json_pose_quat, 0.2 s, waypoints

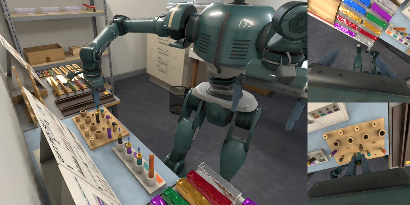R 377 -428 914, 0 0 -100, -29 -96 0, 15. L 371 200 1101, 0 0 -100, 0 -100 0, 110. Base. Camera 837 224 1355, -70 -51 -51, -60 80 2
{"right": {"position": [0.377, -0.428, 0.914], "rotation": [0.001, 0.989, -0.148, 0.001], "gripper": 0.015}, "left": {"position": [0.371, 0.200, 1.101], "rotation": [0.000, -1.000, -0.001, 0.000], "gripper": 0.110}, "base": [0.000, 0.000, 0.000]}

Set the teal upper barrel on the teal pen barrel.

{"right": {"position": [0.406, -0.334, 0.931], "rotation": [0.000, 0.988, -0.156, -0.001], "gripper": 0.000}, "base": [0.000, 0.000, 0.001]}
